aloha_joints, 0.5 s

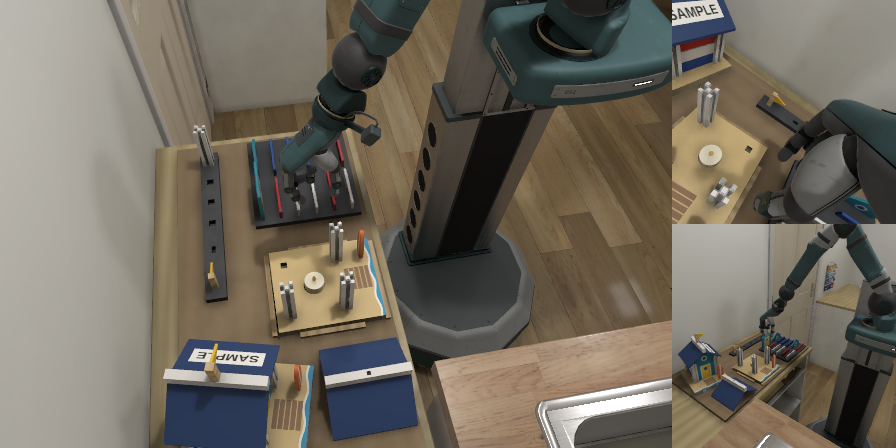R joints 74 30 119 3 22, 219 -471 1055, 18 19 -97, -3 -98 -20, 25, tips 15 19 125, 15 74 126, 7 43 74. Torso joints 807. Base. Camera 733 -542 1741, -54 11 -83, 19 98 1
[1.300, 0.530, 2.085, 0.058, 0.379, 0.26, 0.015, 0.019, 0.125, 0.015, 0.074, 0.126, 0.007, 0.043, 0.074, 0.807, 0.000, 0.000, 0.000]

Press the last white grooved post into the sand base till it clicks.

[1.505, 0.644, 1.875, 0.150, 0.229, 0.26, 0.015, 0.019, 0.125, 0.015, 0.074, 0.125, 0.007, 0.043, 0.074, 0.807, 0.000, 0.000, 0.000]
